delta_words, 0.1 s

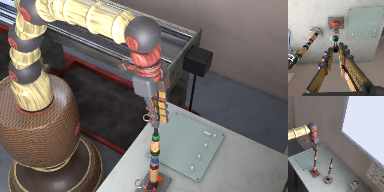R 38 767 598, 14 98 -10, 52 1 85, 15. Camera 1166, 0 75 67, 100 0 0

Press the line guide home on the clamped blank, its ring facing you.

R down 9 away 1 tipaway 0 close 8
